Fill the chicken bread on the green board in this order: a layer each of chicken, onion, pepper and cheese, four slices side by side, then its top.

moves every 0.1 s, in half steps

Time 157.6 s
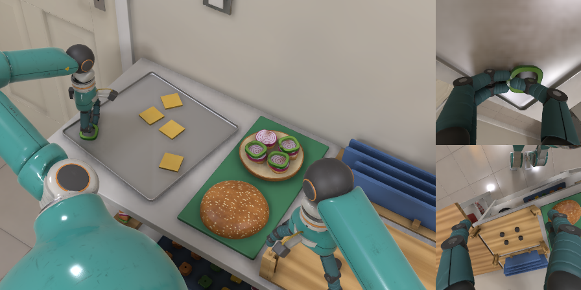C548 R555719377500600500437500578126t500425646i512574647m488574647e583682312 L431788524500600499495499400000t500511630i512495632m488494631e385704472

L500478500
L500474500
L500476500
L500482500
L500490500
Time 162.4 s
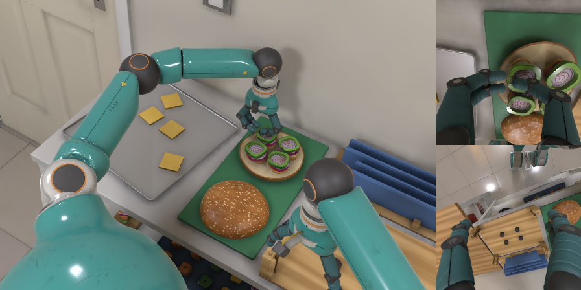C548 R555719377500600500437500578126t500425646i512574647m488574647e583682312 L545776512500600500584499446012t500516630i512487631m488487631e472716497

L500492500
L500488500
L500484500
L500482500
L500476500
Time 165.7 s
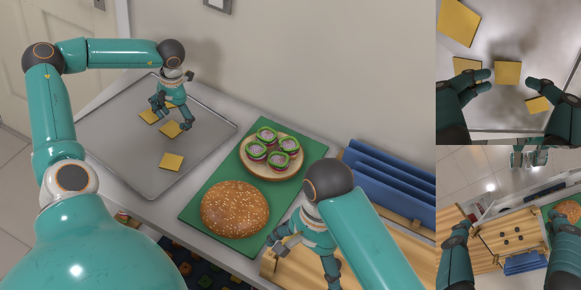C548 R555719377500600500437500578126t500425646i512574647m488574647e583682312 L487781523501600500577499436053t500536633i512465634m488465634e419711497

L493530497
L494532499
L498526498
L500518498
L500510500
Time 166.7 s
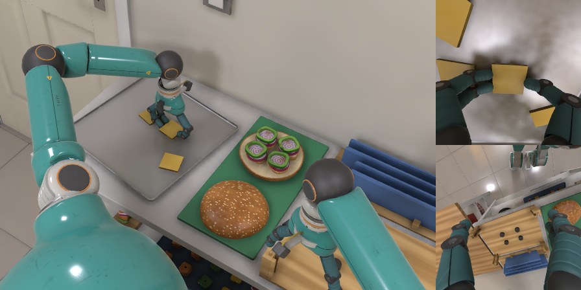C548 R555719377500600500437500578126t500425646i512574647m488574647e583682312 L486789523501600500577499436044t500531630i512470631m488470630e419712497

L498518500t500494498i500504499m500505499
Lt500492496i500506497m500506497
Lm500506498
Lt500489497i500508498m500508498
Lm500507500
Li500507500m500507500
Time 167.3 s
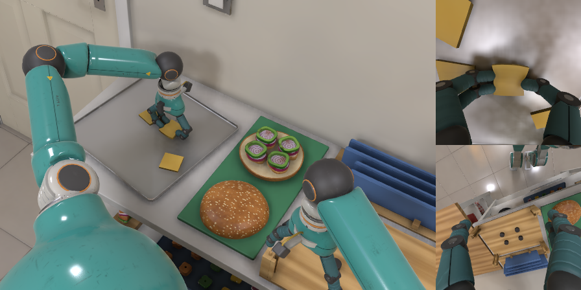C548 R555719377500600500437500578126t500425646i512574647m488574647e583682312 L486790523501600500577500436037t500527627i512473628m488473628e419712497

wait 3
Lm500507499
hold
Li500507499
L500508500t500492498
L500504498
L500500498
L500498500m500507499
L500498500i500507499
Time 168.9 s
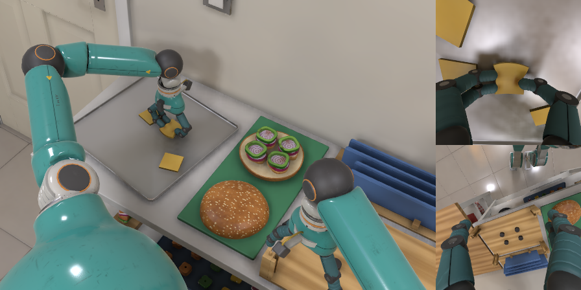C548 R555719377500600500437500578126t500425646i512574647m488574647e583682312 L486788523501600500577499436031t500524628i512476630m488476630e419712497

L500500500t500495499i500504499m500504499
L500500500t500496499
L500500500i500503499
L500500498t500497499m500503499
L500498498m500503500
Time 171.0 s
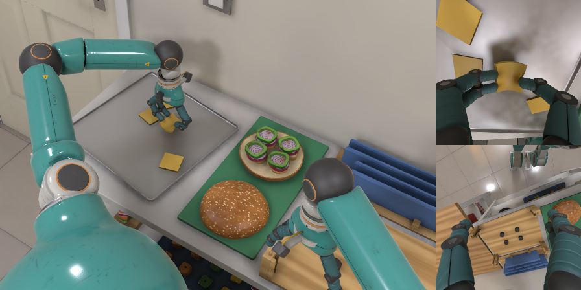C548 R555719377500600500437500578126t500425646i512574647m488574647e583682312 L486781523501600500577499436032t500525630i512476631m488476631e418711496

Lt500499499
L502496500
L504482499500498500500
L513466493
L527456485500496500500t500498499
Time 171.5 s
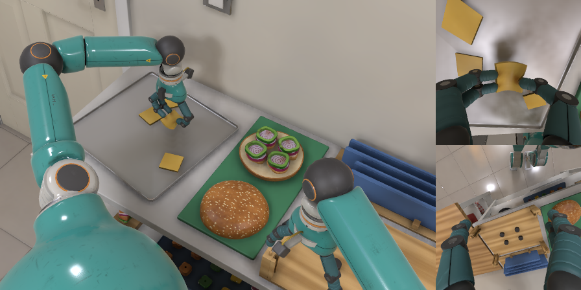C548 R555719377500600500437500578126t500425646i512574647m488574647e583682312 L488776522501600500577499437033t500526630i512476631m488476631e418710497

L546452475500494500500
L568454464500494500500e554490512
L582462456498494500500e569490513
L590474453500494500500
L592486452500494500500
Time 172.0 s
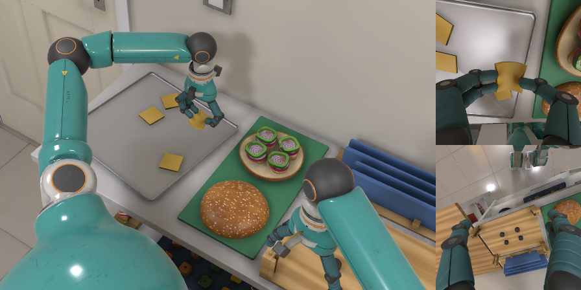C548 R555719377500600500437500578126t500425646i512574647m488574647e583682312 L509767511501600500581499441033t500525630i512476631m488476631e433708500

L592492452500496500500
L593496450500496500500
L593500450500494500500
L593500450500494498500
L591500450500494498500e590496481
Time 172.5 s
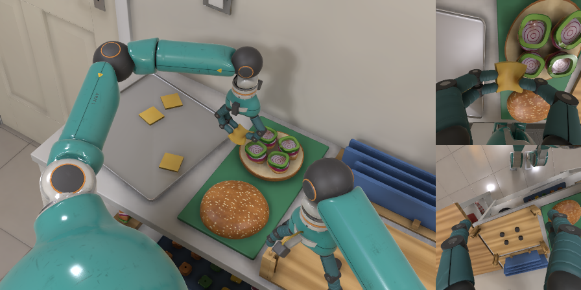C548 R555719377500600500437500578126t500425646i512574647m488574647e583682312 L535766498501600499584499445033t500525630i512476631m488476631e458710500

L590502453500494500500
L582504456500496500500
L571510461500496500500
L555516471502496498500
L535522482502496498500
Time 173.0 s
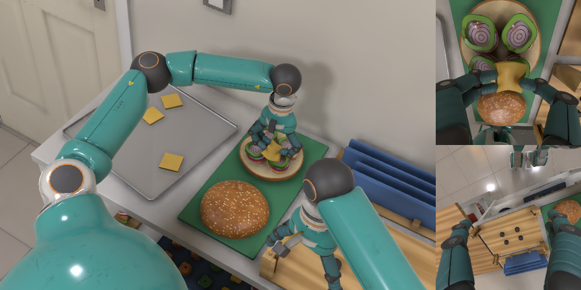C548 R556719377500600500437500578126t500425646i512574647m488574647e583682312 L553768489500600500586500449033t500525630i512476631m488476631e479711493

L517524492
L507520496
L502514500
L500508500
L500504500
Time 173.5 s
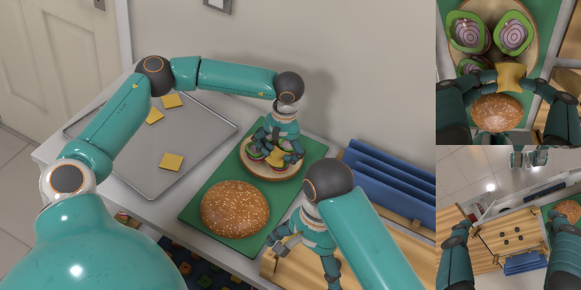C548 R555719377500600500437500578126t500425646i512574647m488574647e583682312 L556773488501600500587499450033t500525630i512476631m488476631e481713492

Lm500502499
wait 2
Li500501499m500501499
L500498500t500502500i500498500m500498500
L500496500t500506501i500494501m500494501
L500492500t500508501i500492501m500492501
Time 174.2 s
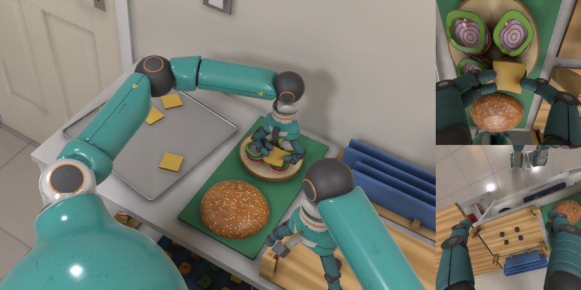C548 R555719377500600500437500578126t500425646i512574647m488574647e583682312 L556772488501600500587499450037t500528630i512474631m488474631e481713492

L500488500
L500482500i500496500
L500476500
L497472503
L478476513500502502500
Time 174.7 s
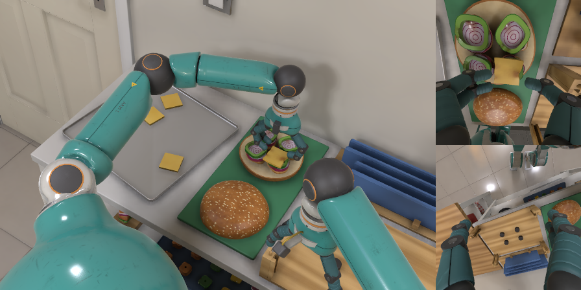C548 R555719377500600500437500578126t500425646i512574647m488574647e583682312 L555767488501600500587499450050t500534631i512467632m488468632e481711492

L460482523500504502500
L440490534500506500500
L426496544500506500500
L417498550500508500500
L412500553498508500500e413494522
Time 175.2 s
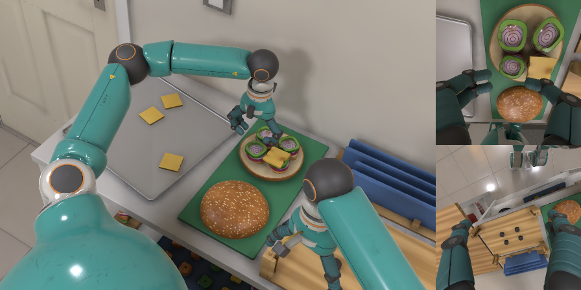C548 R555719377500600500437500578126t500425646i512574647m488574647e583682312 L541764496501600500584500446050t500534631i512467632m488467632e464710498

L408500554498506500500e409492517
L408500554500506500500e410492510
L410500554500508500500
L410502554500508502500
L410500554500506502500
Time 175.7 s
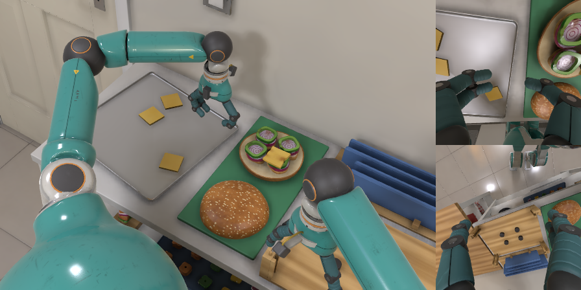C548 R555719377500600500437500578126t500425646i512574647m488574647e583682312 L513764512501600500580499440050t500534631i512467632m488467632e439708500

L408500554500506500500
L408500554500508500500
L410504554500508500500
L412514553500506502500
L414524553500506502500
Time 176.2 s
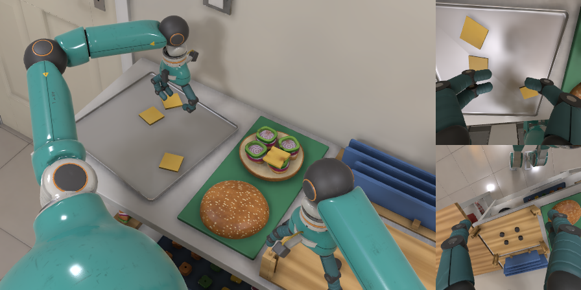C548 R555719377500600500437500578126t500425646i512574647m488574647e583682312 L490765525501600500576499435050t500534631i512467632m488467632e419708496

L422536547500508500500
L435546538500508500500
L455550527500506500500
L473546516500506500500
L485536507500506500500
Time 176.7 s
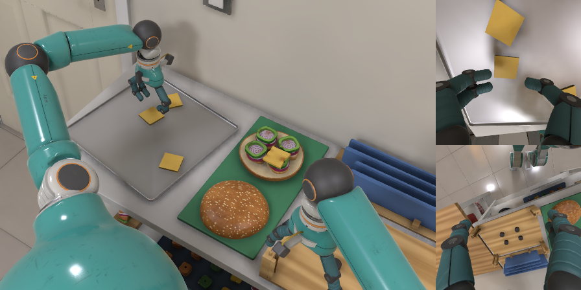C548 R555719377500600500437500578126t500425646i512574647m488574647e583682312 L472776535501600500571499430050t500534631i512467632m488467632e411709493

L495524503500504500500
hold
L500504500
hold
hold
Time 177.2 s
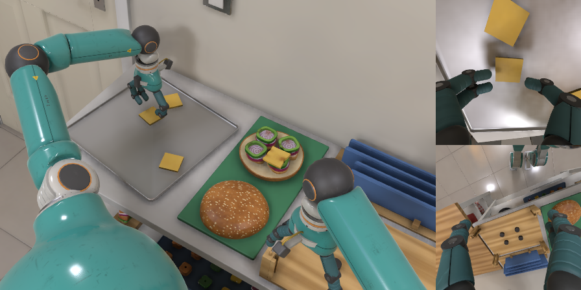C548 R555719377500600500437500578126t500425646i512574647m488574647e583682312 L471780535501600500570499428050t500534631i512467632m488467632e411709494

L500510500500502500500t500502503i500498503m500498503
L500524502
L500532502500502500500t500501502i500499502
L500532502
L500526500
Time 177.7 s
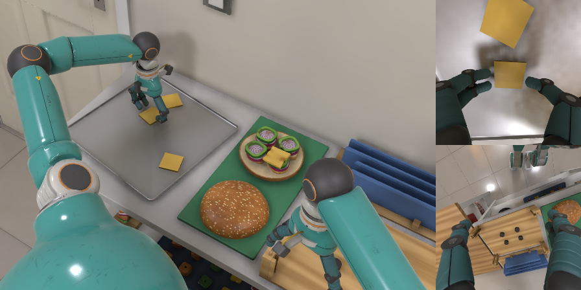C548 R555719377500600500437500578126t500425646i512574647m488574647e583682312 L471786536501600500569499427053t500536634i512465635m488465634e412711494

L500518500
L500508500
hold
hold
L500514500t500497497i500504496m500504496
L500520500500502502500t500489496i500511496m500511496
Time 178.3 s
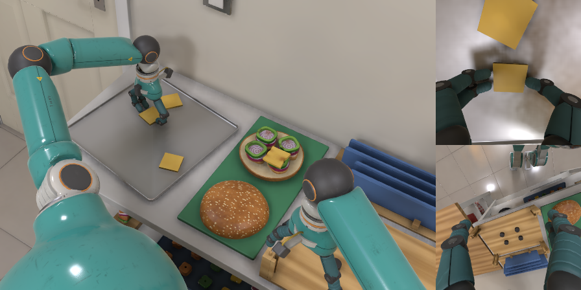C548 R555719377500600500437500578126t500425646i512574647m488574647e583682312 L471788536501600500569500427052t500535632i512466633m488466633e412711495

L500522500t500496499i500503500m500503500
L498518500t500494498i500504498m500504498
Lt500492496i500506497m500506497
Lt500491497
Lt500489498i500509499m500509499
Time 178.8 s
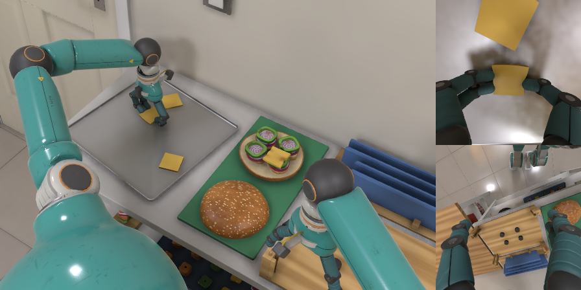C548 R555719377500600500437500578126t500425646i512574647m488574647e583682312 L471790536500600501568501427040t500529627i512472628m488472628e413711495

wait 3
Li500506499
hold
Lt500492498i500507499
hold
hold
L498510498m500507499
L498506498
L498502500t500492498
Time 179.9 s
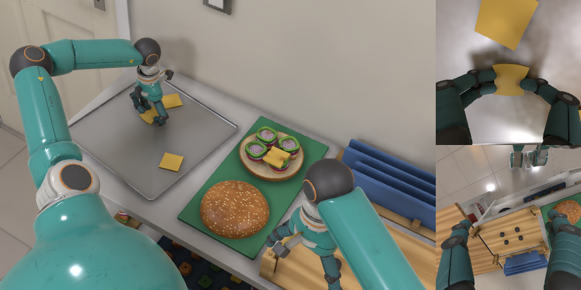C548 R555719377500600500437500578126t500425646i512574647m488574647e583682312 L471790536500600501568500427034t500526628i512475629m488475629e413711495

L500500500
L500500500
L500498500
Lt500493498
L498500500t500494498m500505499
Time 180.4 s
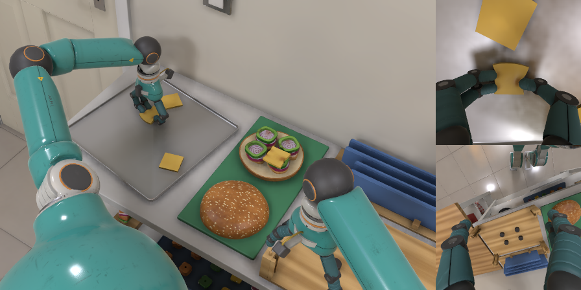C548 R555719377500600500437500578126t500425646i512574647m488574647e583682312 L471789536500600500568500427032t500525629i512475630m488475630e413711495

L498500498i500505499
Lt500495498
L500500500
L500500500t500495499i500504499m500504499
L500500500t500496499
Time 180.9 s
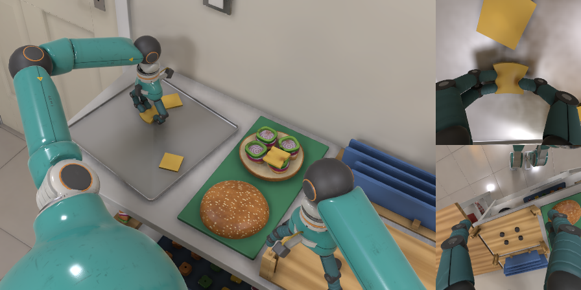C548 R555719377500600500437500578126t500425646i512574647m488574647e583682312 L471788536500600500568500427032t500525629i512475630m488476630e412711495

L498498500
L498496500
L500496500
L500494500
L500490500t500497499i500503500m500502500
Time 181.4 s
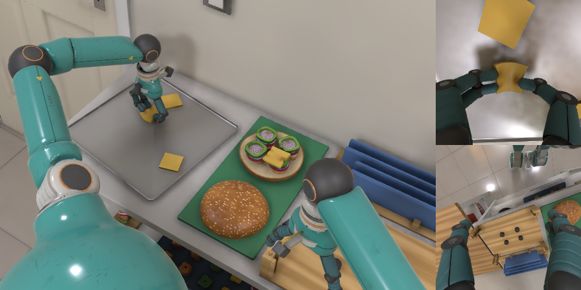C548 R555719377500600500437500578126t500425646i512574647m488574647e583682312 L471787536500600500568500427031t500524629i512476630m488476630e412711494

L500486500i500502500
L500480500
L500478500t500499500
L500480500i500501500
L500488500m500501500
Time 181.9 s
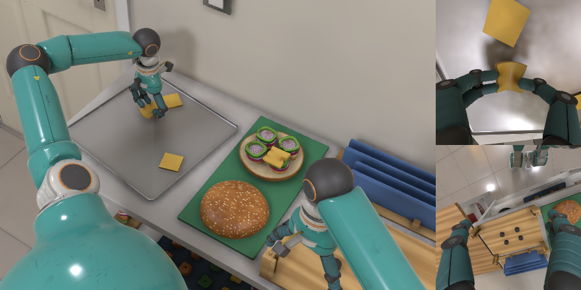C548 R555719377500600500437500578126t500425646i512574647m488574647e583682312 L471782536500600500568500427030t500524629i512477630m488477630e411710494

Lt500499500
Li500501500
Lt500499500
L500498500
L502486498500498500500i500501500
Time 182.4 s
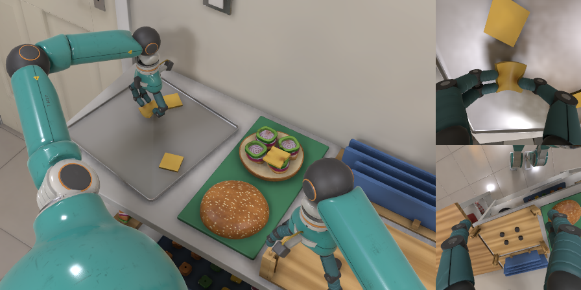C548 R555719377500600500437500578126t500425646i512574647m488574647e583682312 L471781536500600500568500427031t500525630i512476631m488476631e411710494

L507472494500494500500m500501500
L522460487500492500500
L540452478500492500500t500499499
L556454469500492500500e528490508
L569462460500492500500i500501499e540494513
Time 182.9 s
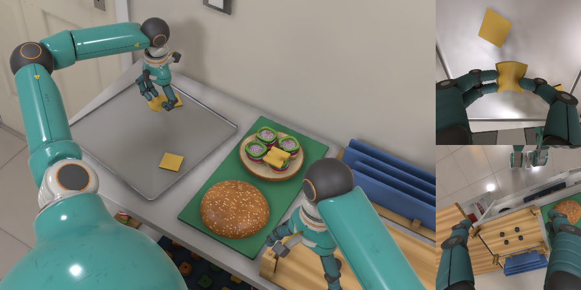C548 R555719377500600500437500578126t500425646i512574647m488574647e583682312 L479771531500600500573500432032t500525630i512476631m488476631e415708495

L576470456500492500500e547500516
L578482453498492500500e551500515
L580488453500492500500
L581494453500492500500
L581498453500492500500
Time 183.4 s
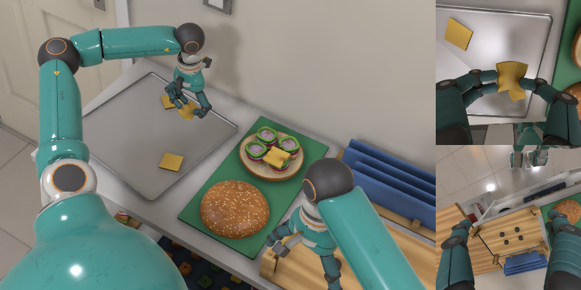C548 R555719377500600500437500578126t500425646i512574647m488574647e583682312 L501766519500600500578500437032t500525630i512476631m488476631e430708499

L580500453500492500500
L580500453500492498500
L580500453500492498500
L580500453500492500500e575500497
L580500453500492500500e578496492
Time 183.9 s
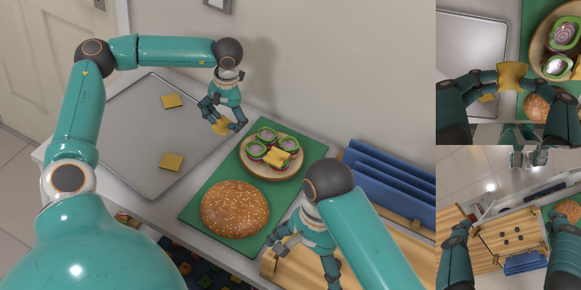C548 R555719377500600500437500578126t500425646i512574647m488574647e583682312 L521766508500600500582500443032t500525630i512476631m488476631e450709501

L578504453500492498500
L572508457500492498500
L558516466500494500500
L542522476500494500500
L522524487
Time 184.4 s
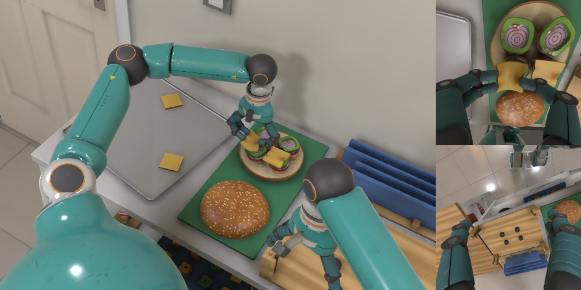C548 R556719377500600500437500578126t500425646i512574647m488574647e583682312 L541769496500600500586500449032t500525630i512476631m488476631e467711498

L507522496
L502516500
L502510500
hold
hold
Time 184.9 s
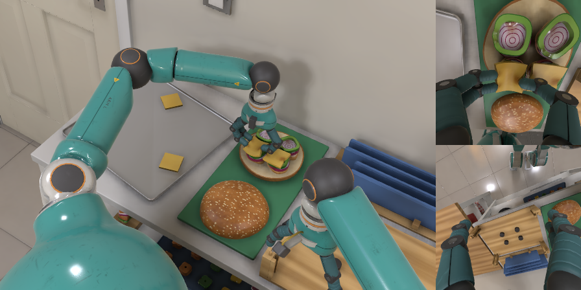C548 R555719377500600500437500578126t500425646i512574647m488574647e583682312 L542773496500600500587500450032t500525630i512476631m488476631e468713498

hold
Lt500499500i500501500m500500499
L500498500t500503500i500497500m500497500
L500496500t500507501i500493501m500493501
L500492500t500508501i500492501m500492501
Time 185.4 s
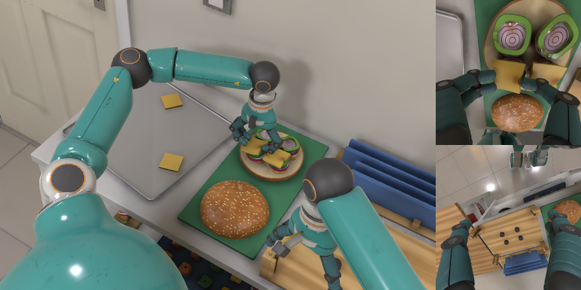C548 R555719377500600500437500578126t500425646i512574647m488574647e583682312 L542772496500600500586500450038t500528630i512473631m488473631e468713498

L500488500
L500482500t500503500i500497500m500497500
L500476500
L496472499500502500500
L475476500500510500500
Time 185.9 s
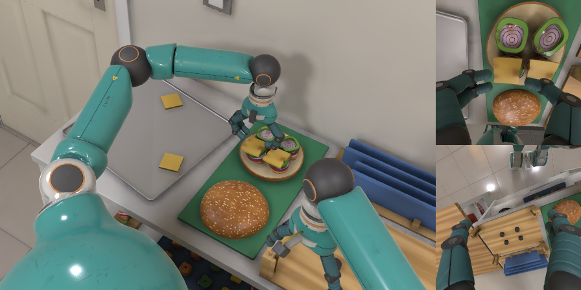C548 R555719377500600500437500578126t500425646i512574647m488574647e583682312 L541767496500600500586500449050t500534631i512467632m488467632e468711497

L455482500500518500500
L443488501500528500500
L438496500500534500500
L438500500500536500500
L438500500500538500500e442492505
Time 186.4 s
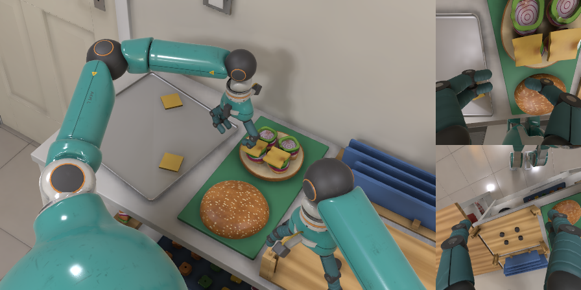C548 R555719377500600500437500578126t500425646i512574647m488574647e583682312 L527764495501600500570500428050t500534631i512467632m488467632e453709500

L438500500498538500500e439488502
L438500500498536500500e443496501
L438502500500536502500e440500499
L438502500500538502500e437496496
L438506500500538500500
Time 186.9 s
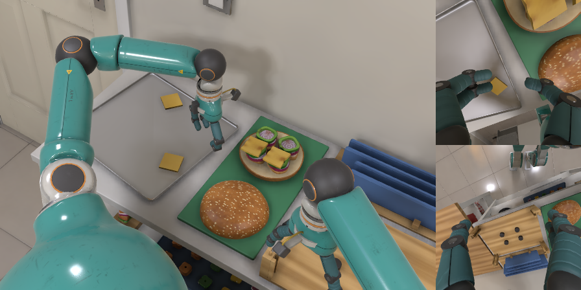C548 R555719377500600500437500578126t500425646i512574647m488574647e583682312 L510764495500600500540500408050t500534631i512467632m488467632e436707500

L438510500500536500500
L440518499498536502500
L444524498498536502500
L449530499500538500500
L453536501500538500500
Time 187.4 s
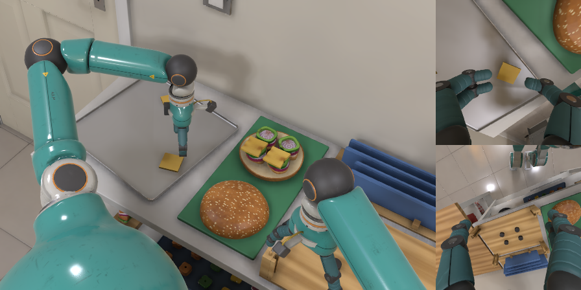C548 R555719377500600500437500578126t500425646i512574647m488574647e583682312 L494770494500600500506500400050t500534631i512467632m488467632e420708496

L463544500500536500500
L473546500500536500500
L485536499500530500500
L494524501500522500500
L498512500500514500500
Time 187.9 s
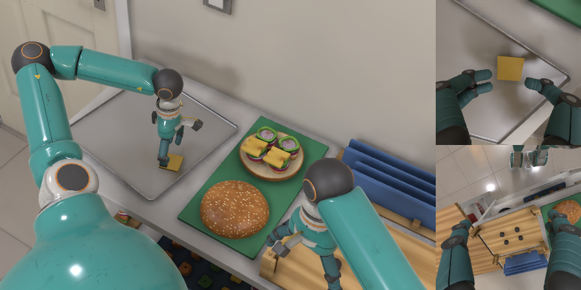C548 R555719377500600500437500578126t500425646i512574647m488574647e583682312 L487780494500600500476500403050t500534631i512467632m488467632e414709495

hold
hold
L502510500t500502503i500498503m500498503
L502524498500498500500t500502502
L502532498
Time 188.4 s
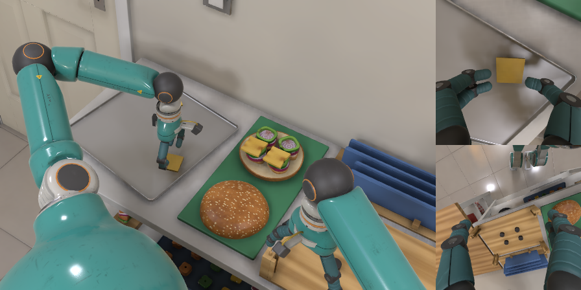C548 R555719377500600500437500578126t500425646i512574647m488574647e583682312 L487783494500600500474500403053t500536633i512466634m488466634e415709495

L502532498
L502526500
L502518500t500500501
L500508500
Lt500500499
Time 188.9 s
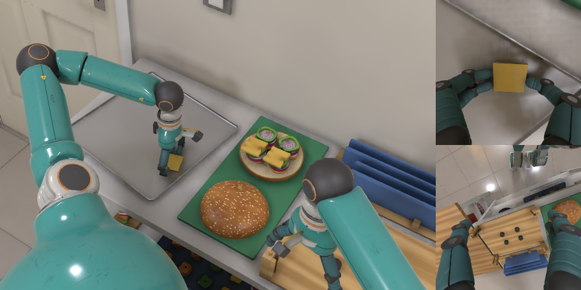C548 R555719377500600500437500578126t500425646i512574647m488574647e583682312 L488788493500600500474500403053t500535633i512466634m488466634e416711496

Lt500501500i500499500m500499500
hold
L500506500t500498498i500504496m500504496
L500512500t500492498i500506498m500506498
L500518500t500496499i500503499m500503499
L500518500t500493499i500504500m500504500
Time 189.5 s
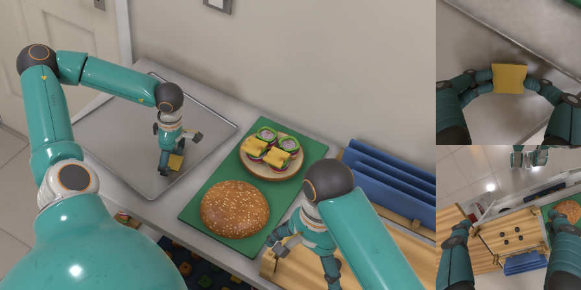C548 R555719377500600500437500578126t500425646i512574647m488574647e583682312 L488789493501600500474500403046t500532630i512469631m488469631e416711496

L498518500t500492498i500506499m500506499
L498518498t500491496i500507497m500507497
L498518498498500502500t500489496i500510497m500510497
hold
Lt500492499
L498512498
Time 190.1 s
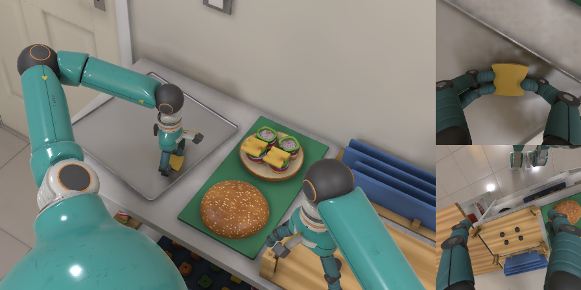C548 R555719377500600500437500578126t500425646i512574647m488574647e583682312 L488790494501600501475501403036t500527627i512473629m488473628e417711496

hold
hold
Lt500493499
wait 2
L498508498
L498504498
L498502498t500493498i500507499m500507499
L498500498
L498498498t500492498
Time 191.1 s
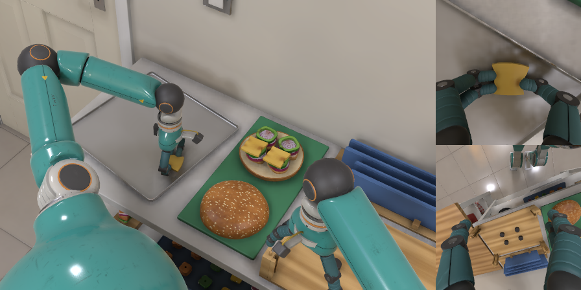C548 R555719377500600500437500578126t500425646i512574647m488574647e583682312 L488790493500600500474500403034t500525628i512475629m488475629e417711496

hold
L500500500t500493498
L500500500i500506499m500506499
L500500500t500494498
L500500500t500495498i500505499m500505499
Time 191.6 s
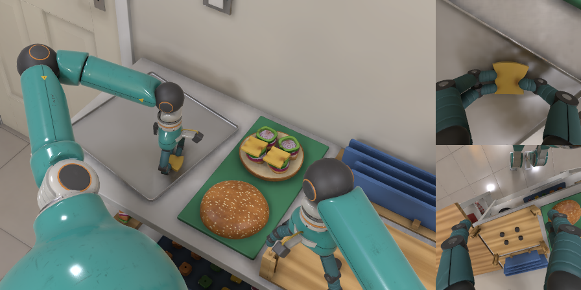C548 R555719377500600500437500578126t500425646i512574647m488574647e583682312 L488789493500600500474500403032t500524628i512475630m488476630e416711496

L500500500t500495499
L498500500m500504499
L498498500t500496499i500504499
L500498500
L500498500t500497499i500503500m500503500
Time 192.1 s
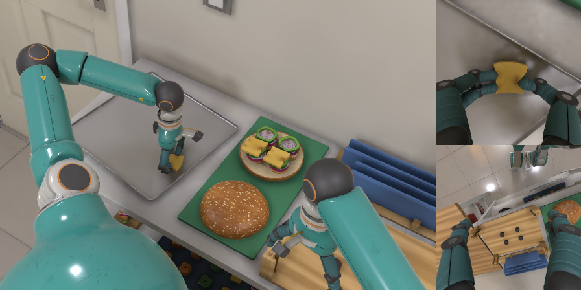C548 R555719377500600500437500578126t500425646i512574647m488574647e583682312 L488788493500600500474500403032t500525629i512476630m488476630e416711496

L500496500
L500492500
L500490500
L500484500
L500480500t500498500
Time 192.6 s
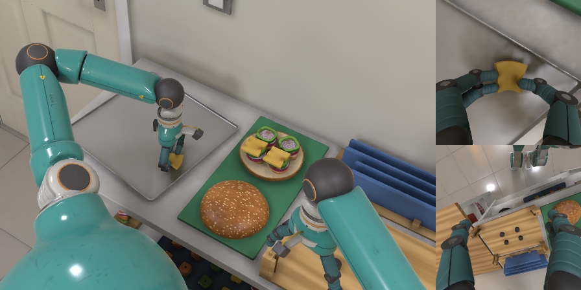C548 R555719377500600500437500578126t500425646i512574647m488574647e583682312 L488785493500600500474500403030t500524629i512477630m488477630e416710496

L498480498t500499500i500501500m500501500
L498482498
L500488500
Lt500499500
Lm500501500
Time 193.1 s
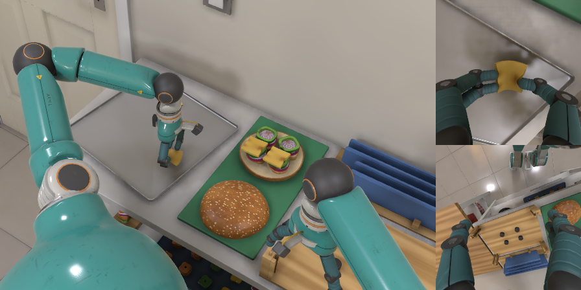C548 R555719377500600500437500578126t500425646i512574647m488574647e583682312 L488782493500600500474500403031t500524629i512476631m488476631e415709495

Li500501500
hold
L502496500500498500500
L504484501500490500500t500499499
L509470502500480500500
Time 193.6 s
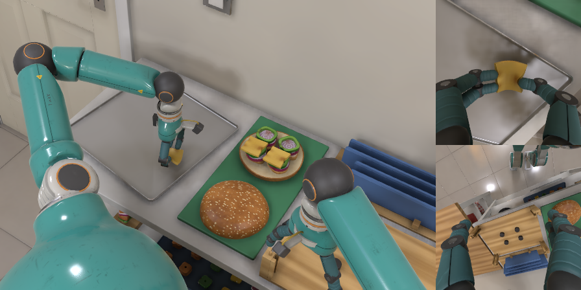C548 R555719377500600500437500578126t500425646i512574647m488574647e583682312 L488781493500600500476500403032t500525630i512476631m488476631e415709495

L524458505500472500500
L541454509500466500500e537492510
L552458513500462500500t500499500
L558466513500462500500
L563474514500464500500
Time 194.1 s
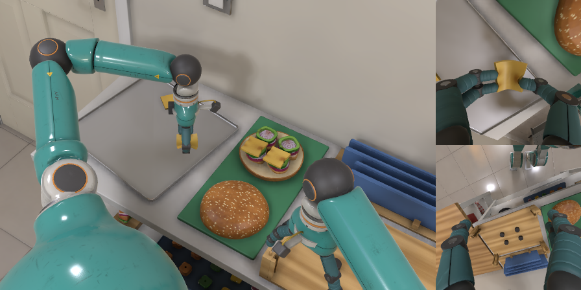C548 R555719377500600500437500578126t500425646i512574647m488574647e583682312 L499769496500600500509500400032t500526630i512476631m488476631e425708498

L567482513502464500500
L567486513502462500500
L567492515500462500500
L567496515500464500500
L569500515500464500500
